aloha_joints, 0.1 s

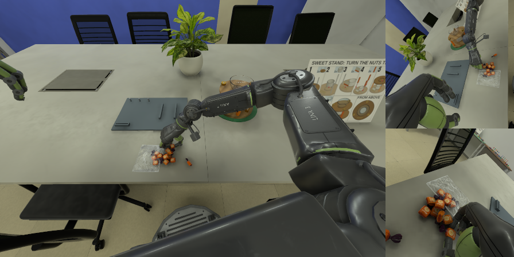R joints 91 31 -113 101 -74 34 149, 421 -13 -4, -1 0 -100, 4 100 0, 8, tips 17 30 106, 18 61 108, 7 44 73, -10 40 65, -22 39 58. L joints 125 68 -91 91 125 -89 -29, 425 313 339, 0 0 -100, -48 88 0, 29, tips 15 -25 125, 24 -68 125, 7 -69 125, -10 -40 66, -21 -39 59. Torso joints 297. Base. Head -16 50. Camera 96 -19 511, 61 -17 -77, -27 -96 0
[2.175, 1.184, -1.590, 1.583, 2.174, -1.549, -0.513, 0.30, 0.015, -0.025, 0.125, 0.024, -0.068, 0.125, 0.007, -0.069, 0.125, -0.010, -0.040, 0.066, -0.021, -0.039, 0.059, 1.588, 0.542, -1.965, 1.755, -1.284, 0.598, 2.605, 0.08, 0.017, 0.030, 0.106, 0.018, 0.061, 0.108, 0.007, 0.044, 0.073, -0.010, 0.040, 0.065, -0.022, 0.039, 0.058, 0.297, 0.000, 0.000, 0.000, -0.272, 0.879]

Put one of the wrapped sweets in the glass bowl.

[2.175, 1.185, -1.590, 1.584, 2.174, -1.549, -0.512, 0.30, 0.015, -0.025, 0.125, 0.024, -0.068, 0.125, 0.007, -0.069, 0.125, -0.010, -0.040, 0.065, -0.021, -0.039, 0.058, 1.621, 0.554, -1.952, 1.779, -1.270, 0.618, 2.624, 0.03, 0.018, 0.033, 0.105, 0.018, 0.059, 0.107, 0.007, 0.044, 0.070, -0.010, 0.040, 0.062, -0.020, 0.039, 0.056, 0.297, 0.000, 0.000, 0.000, -0.271, 0.879]
